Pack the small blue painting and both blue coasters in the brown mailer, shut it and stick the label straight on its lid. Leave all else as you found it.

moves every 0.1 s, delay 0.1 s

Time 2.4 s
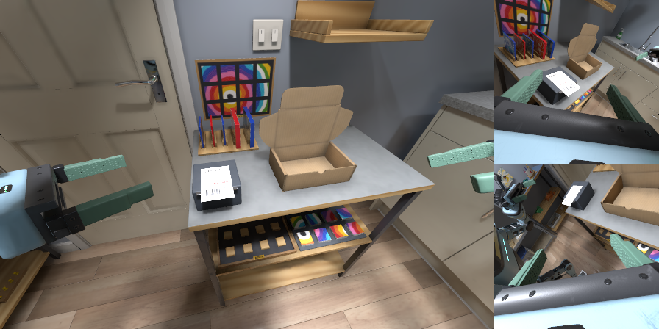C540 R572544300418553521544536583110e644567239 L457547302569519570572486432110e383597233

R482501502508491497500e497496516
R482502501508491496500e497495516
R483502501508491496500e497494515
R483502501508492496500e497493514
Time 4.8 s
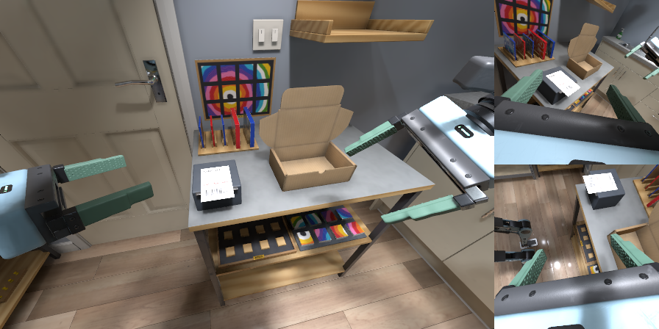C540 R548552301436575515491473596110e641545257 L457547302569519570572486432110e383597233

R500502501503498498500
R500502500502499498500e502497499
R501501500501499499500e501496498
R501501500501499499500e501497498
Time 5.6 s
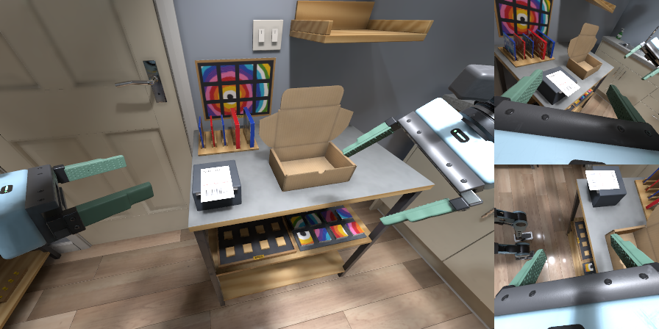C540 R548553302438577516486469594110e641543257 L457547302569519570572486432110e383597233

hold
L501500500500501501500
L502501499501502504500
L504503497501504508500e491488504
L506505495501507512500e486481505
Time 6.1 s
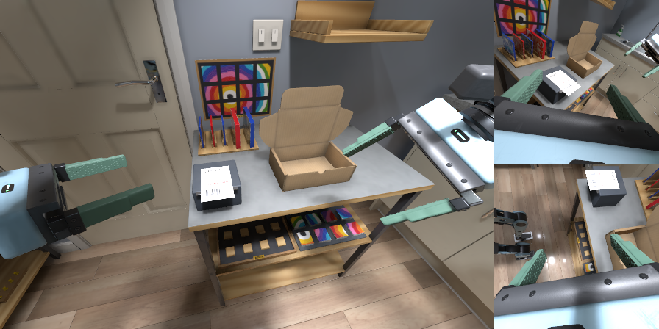C540 R548553302438577516486469594110e641543257 L458548302570522568571491430110e381595234

L505506494502509515500e484475506
L503508493502510518500e482470505
L500510492502511520500e480466503
L495510491502512521500e479462499
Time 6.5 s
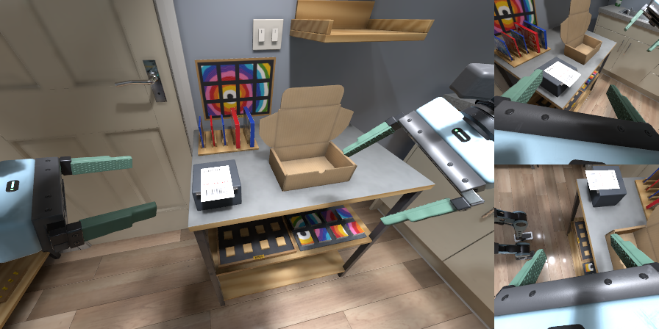C540 R548552302438577516486469594110e641543257 L460550299571536560562508422110e376586236

L489510491501512522500e479459496
L484510490500512521500e482458492
L480508489499511520500e482459487
L476505488499510518500e484460483
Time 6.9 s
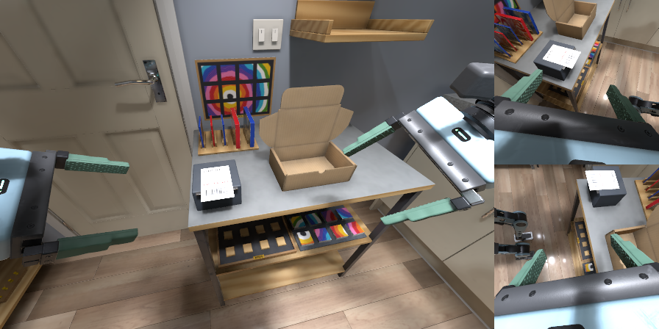C540 R548552302438577516486469594110e641543257 L454555295565560547539527412110e365565233

L473502487498509515500e486463479
L472500487498508512500e488469476
L474498487498507510500e490474476
L476496488498506508500e492478477
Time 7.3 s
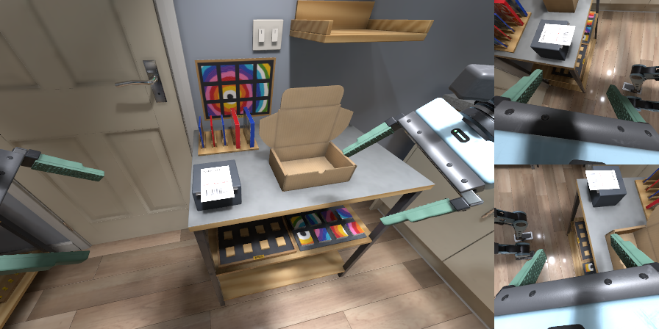C540 R548552302438577516486469594110e641543257 L442555289557573538522531408110e360551223

L479495489499505505500e496482480
L483496490499503503500e498489484
L488497492499502502500e498492487
L492497495e499494491
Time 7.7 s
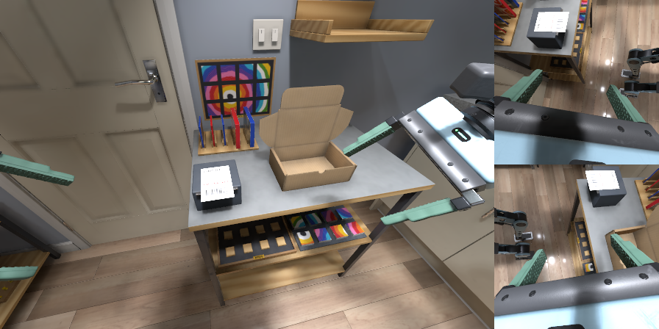C540 R548552302438577516486469594110e641543257 L434553285555577534515531406110e358545215

L496498498500501501500
hold
hold
hold
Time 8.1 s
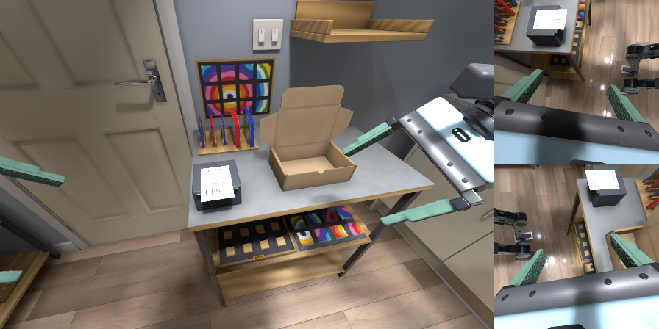C540 R548552302438577516486469594110e641543257 L433552284554577534514531406110e358544214

B501498500
B502494501
B504489501
R502501501 B507485501
B509481502
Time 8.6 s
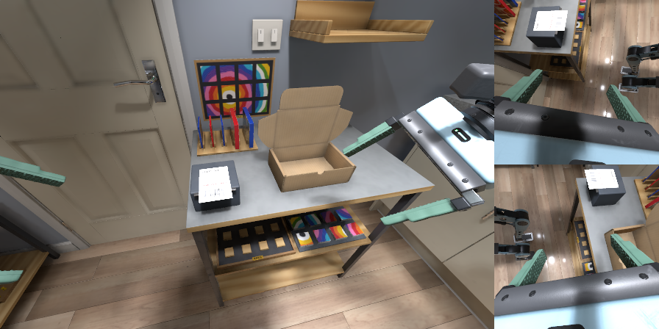C540 R548552302438577516486469594110e642543257 L433552284554577534514531406110e359544215

B510477503
B511473503
B512470503
B514467503
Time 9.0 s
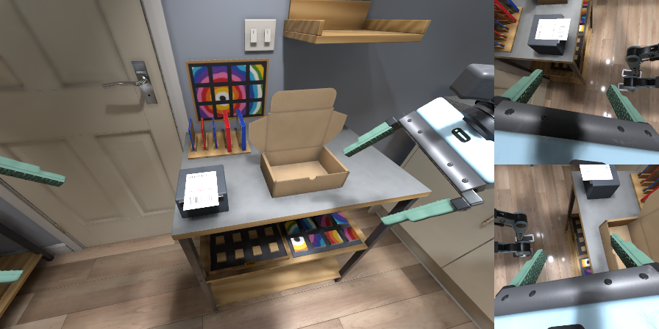C540 R548552302438577516486469594110e643543258 L433552284554577534514531406110e360544215

B515465504
B516464504
R500500500 B516463504
B516462504
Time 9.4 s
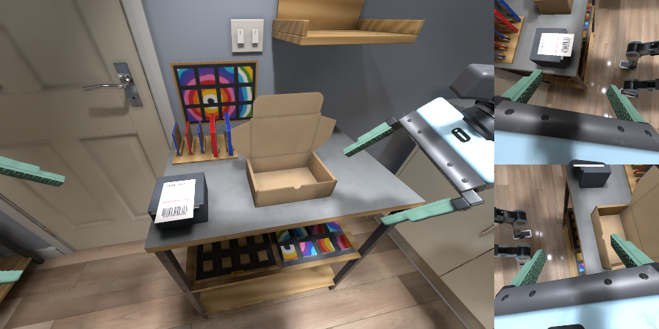C540 R548553302438577516486469594110e643543258 L433552284554577534514531406110e360544215

B516462504
B516463504
B515464503
B514466503
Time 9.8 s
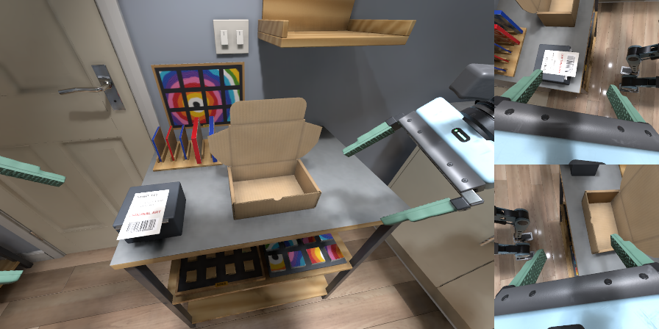C540 R548553302438577516486469594110e643543258 L433552284554577534514531406110e360544215

L500500499 B513468503
B513471503
B511474503
B510478503
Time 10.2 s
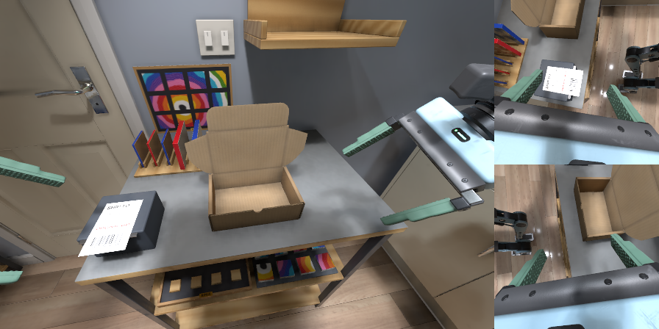C540 R548553302438577516486469594110e642543257 L433552284554577534514531406110e359544214

B508482502
B506486501
B504490501
hold
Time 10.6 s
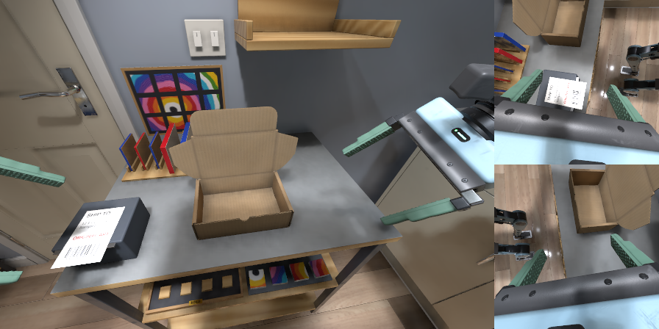C540 R548553302438577516486469594110e642543257 L433552284554577534514531406110e358544214

hold
hold
hold
hold
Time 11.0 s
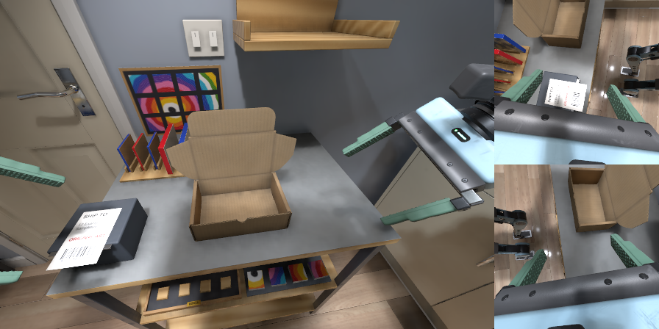C540 R548552302438577516486469594110e642543257 L434552284554577534514531406110e358544214

L501501515499493499460
L501501530498486497460
L502502538498483497460
L502502540498482497460
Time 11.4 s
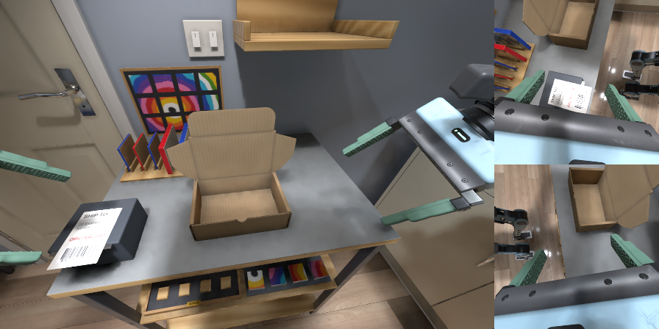C540 R548553302438577516486469594110e641543257 L434553292552576539527529408089e359546222

L502502541499482497460
L501502541499481496471
L501501541498481496500e510500528
L501501540498481497500e512498529
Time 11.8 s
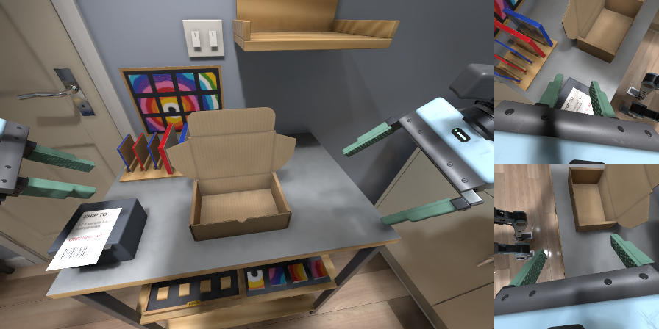C540 R548553302438577516486469594110e641543257 L434554310544575550553523418039e363547235

L501502540498481497500e512499527
L501502540498481497500
L501502540499482497500
L502502539499482497500
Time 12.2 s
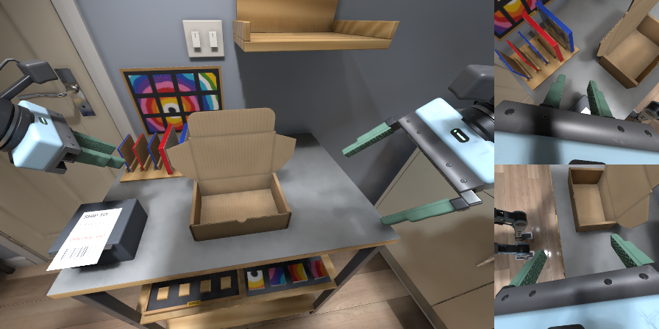C540 R548553302438577516486469594110e641543257 L435555327532575557574517435039e370547247

L503502538498481496500
L504502538498481496500
L506503537498481497500
L508503536498482497500
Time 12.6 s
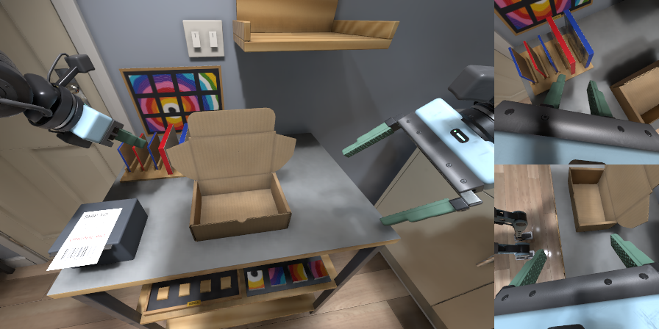C540 R548553302438577516486469594110e641543257 L436556342522576561588512454039e377547257

L511504534499482497500
L513506533499481497500
L515507531498481497500
L517508530499482497500
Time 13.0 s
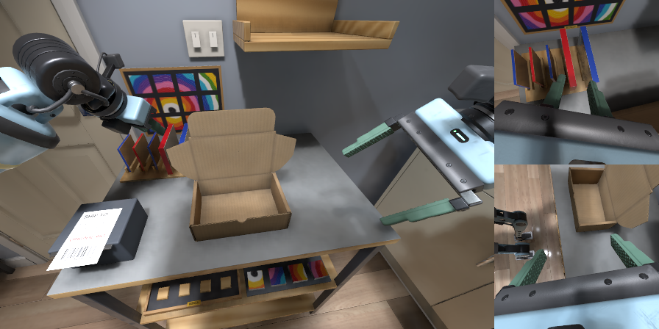C540 R548553302438577516486469594110e641543257 L441559359506577563599505484039e393545272

L519510528499482497500
L520513526499482497500
L514514522500487498500
L507515517500493499500
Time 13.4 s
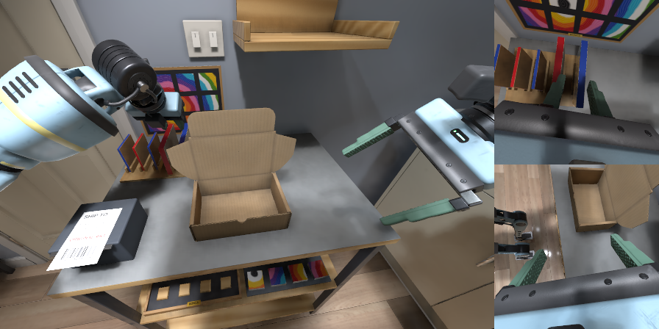C540 R548553302438577516486469594110e641543256 L449563370494579561600501510039e408544280

L502510509
L501504503
hold
hold
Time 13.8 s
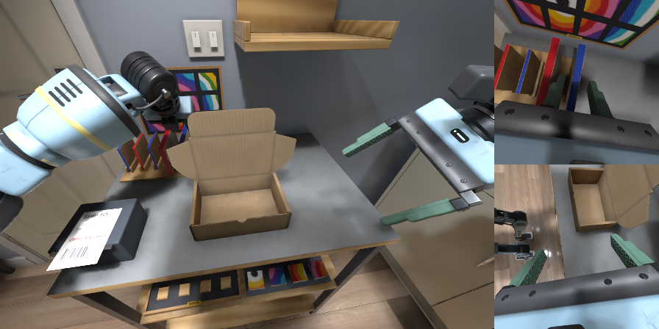C540 R548553302438577516486469594110e641543257 L450567374492579561599500513039e411545281

L499508504
L499516509
L499521511
L499519511
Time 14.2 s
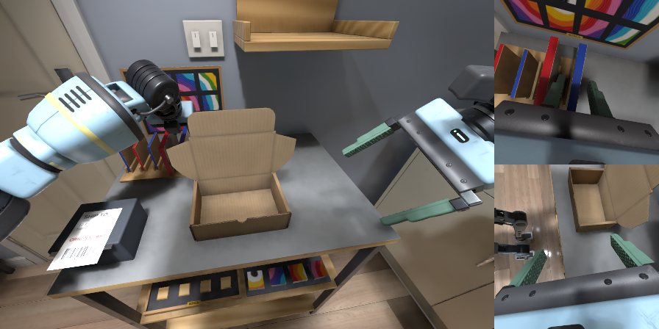C540 R548553302438577516486469594110e641543256 L450572377492579561599500513039e412548282

L499517509
L499514507
L499508504
L500503502
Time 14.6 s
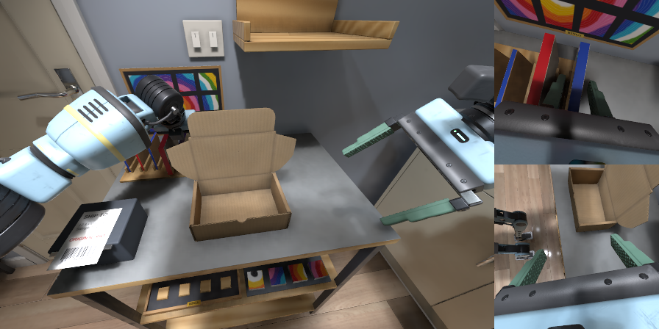C540 R548553302438577516486469594110e641543256 L449578380492579561599500513039e414550282

hold
L501500500500500500494
hold
L500500500500500500494
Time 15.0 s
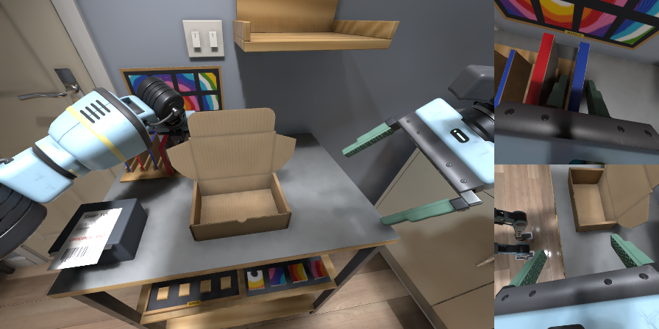C540 R548553302438577516486469594110e641543256 L450578380492579561599500513033e415550282

hold
L500500500500500500494
hold
L500500500500500500494
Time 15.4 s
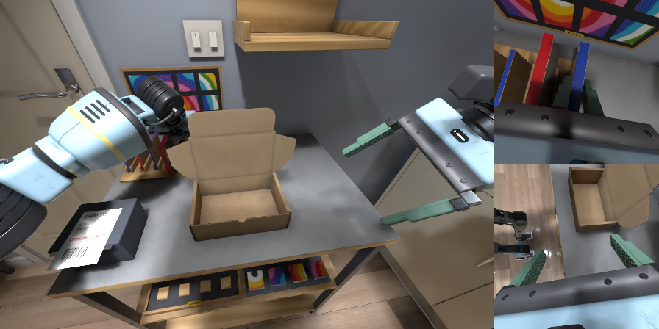C540 R548553302438577516486469594110e641543256 L450578380492579561599500513021e415550282

hold
L500500500500500500494
hold
L500498500
L500491500
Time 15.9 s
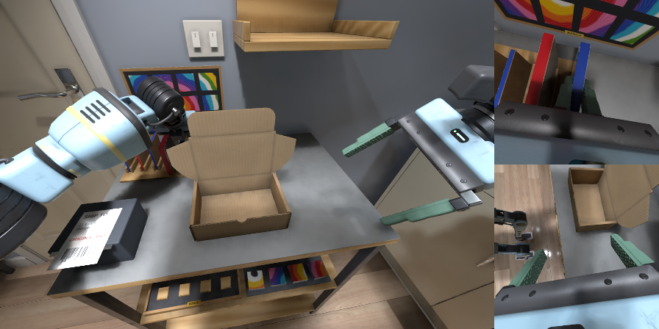C540 R548553302438577516486469594110e641543256 L450578380492579561599500513016e415550282

L500482499
L500478495500501500500
L500477489500503501500
L498477476500508502500e475489491
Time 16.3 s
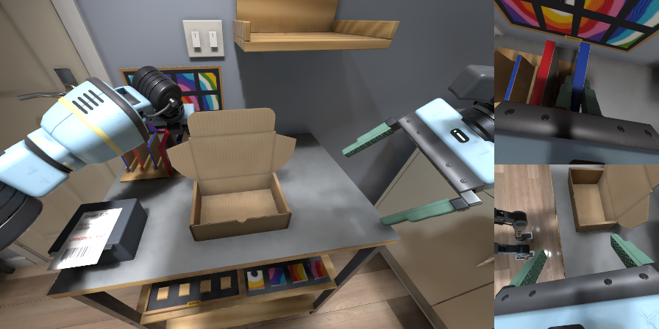C540 R548553302438577516486469594110e641543256 L450571379492579561599500512016e413546282

L497476463500512502500e464493485
L497478454500514503500e461497481
L497480451500515503500e461496478
L495484449500516504500
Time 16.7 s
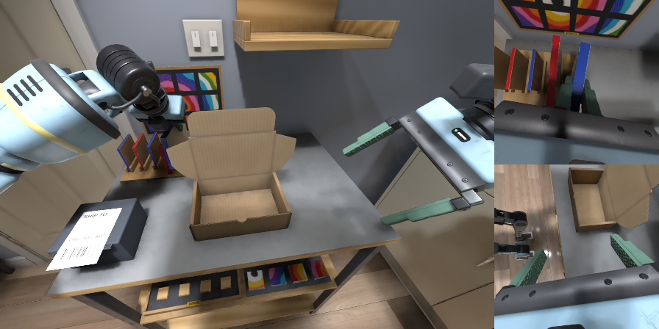C540 R548552302438577516486469594110e642543257 L449561363500578563600505495016e397544274

L493487448501516505500
L489491448502516505500
L487495449502516505500
L487498449502516506500
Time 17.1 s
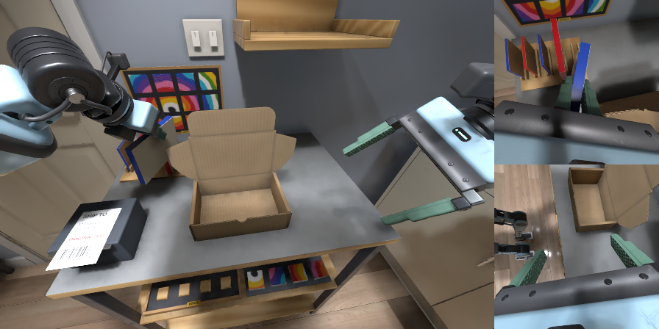C540 R548552302438577516486469594110e641543256 L445555341509576564595512472016e381544262

L490499449502516507500
L497501453502517507500
L505501458502517506500
L515502467503518505500e490497484
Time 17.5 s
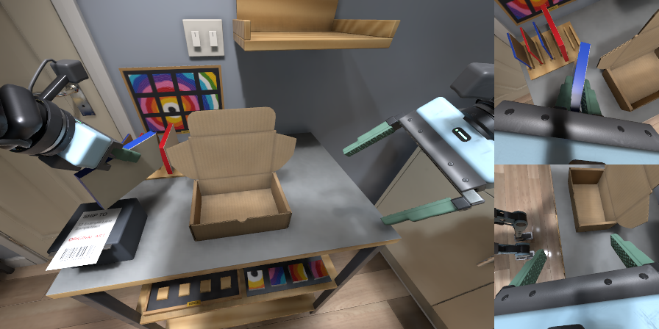C540 R548552302438577516486469594110e641543257 L443555320517575564584523451016e371545249

L523503475503518505500e497498495
L531503484504518504500e505502507
L537503492505517504500e510503516
L541504499505517504500e516503523
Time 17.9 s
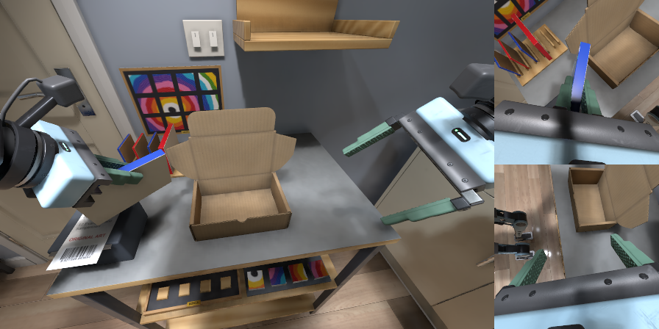C540 R548552302438577516486469594110e641543257 L453556310529573562567532432016e372545251

L543504503506517504500e518504525
L543504506507517503500e522503525
L543504508507517503500
L544505510507517504500
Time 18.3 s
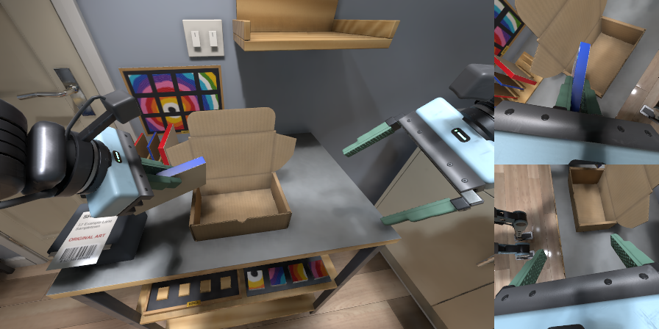C540 R548553302438577516486469594110e641543257 L470558311538570561549541423016e379546259

L544506510507517504500
L543507511507516504500
L541508511507516503500
L535508509506513503500
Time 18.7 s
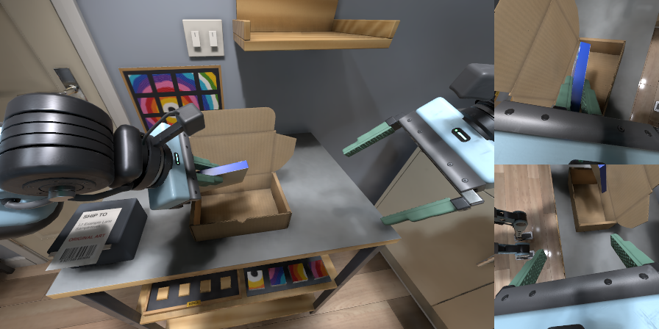C540 R548552302438577516486469594110e641543257 L491561317550566556523552418016e393549272

L526506507504510502500e517500511
L513503504502505501500
hold
L500499500501500500500
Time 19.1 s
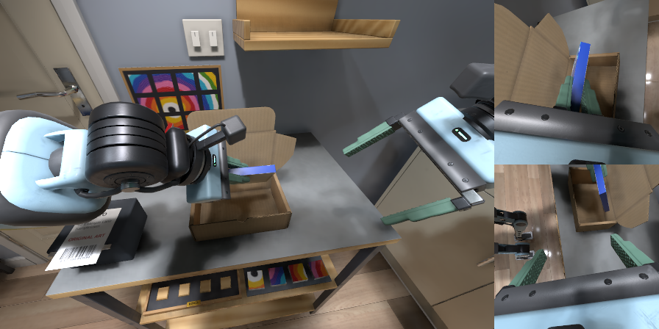C540 R548552302438577516486469594110e641543257 L500563319555565553511557419016e397549274

hold
hold
L500510504500500500505
L499520508
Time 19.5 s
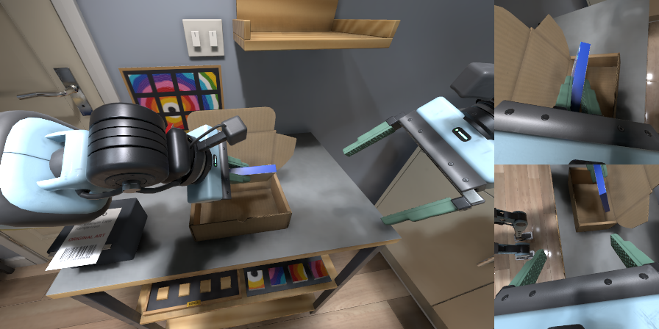C540 R548552302438577516486469594110e641543257 L500563319555564554511558419016e398549275

L499525511500499500500
L499524510
L500523506
L500520504
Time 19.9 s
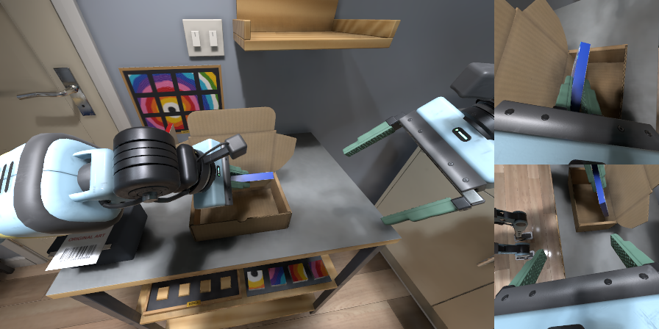C540 R548552302438577516486469594110e641543256 L500572323554565554512558419016e398555274

L499517503
L499515502499500500515
L499509502497499501500
L499503502495498502529
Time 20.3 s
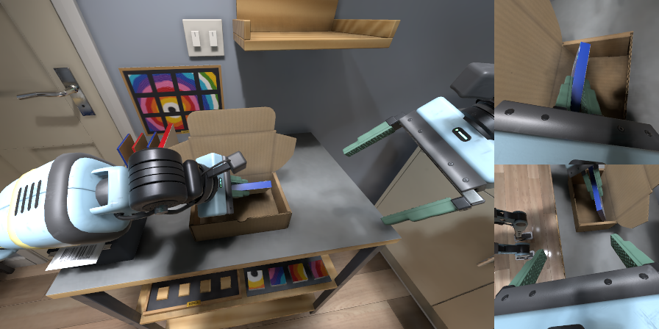C540 R548552302438577516486469594110e641543257 L500580325554565554512557419016e398560273

L498502501490496506500
L496505500486494509514
L495507500483493511500
L495509499482494512510
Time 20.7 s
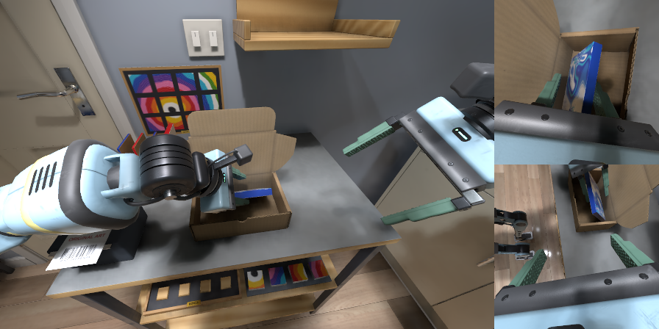C540 R548552302438577516486469594110e641543257 L498583325544578545513544411058e404555277

L496511499482495512500
L496513498482495512506
L497514498483496511500
L497514497485498510500
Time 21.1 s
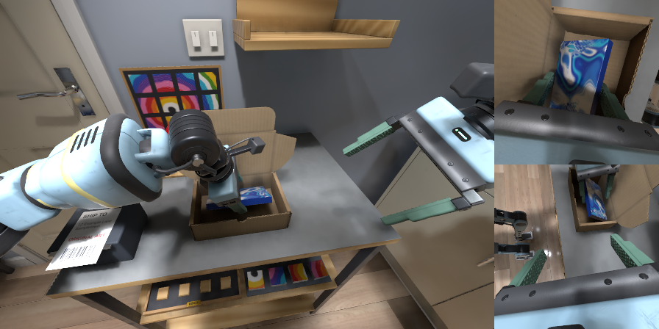C540 R548552302438577516486469594110e641543257 L497587325528592527514524404075e411551281

L498512496491499506500e512496504
L499511495
L500509495
L500507495
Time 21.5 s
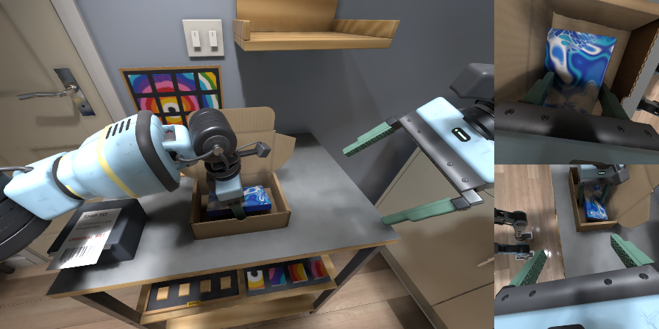C540 R548552302438577516486469594110e641543257 L496593323519597513515511402075e417550283

L500503496
L500499496
L499486496
L497472497500500500460
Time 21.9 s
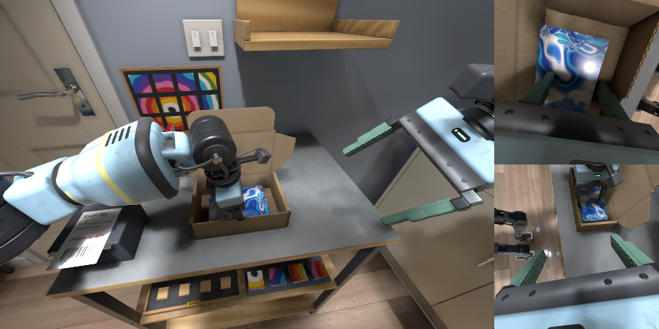C540 R548553302438577516486469594110e641543256 L496594321519597514515511402075e416550283

L491464498501498500460
L485465497501495499463
L476476497502489497500
L467488498503485496500
